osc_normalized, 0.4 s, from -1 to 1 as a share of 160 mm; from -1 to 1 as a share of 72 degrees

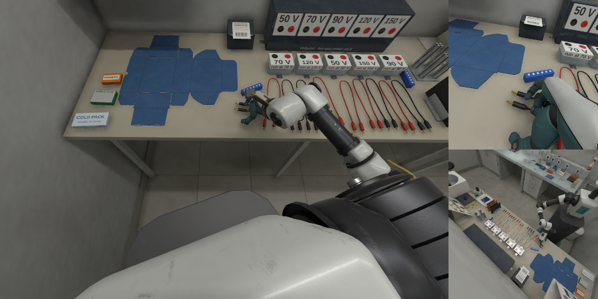R 454 -254 26, 24 40 -88, 86 -52 0, 42, tips 15 8 118, 15 86 119, 6 44 74, -10 40 66, -21 39 60. Base. Head -20 60. Camera 83 -28 582, 41 -17 -90, -34 -94 2

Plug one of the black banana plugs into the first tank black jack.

[0.010, 0.039, -0.095, 0.000, 0.000, 0.000, 0.12, 0.000, 0.000, 0.000, 0.000, 0.000, 0.000, 0.000, 0.000, 0.000, 0.000, 0.000, 0.000, 0.000, 0.000, 0.000, 0.000, 0.000, 0.000, 0.000, 0.000]
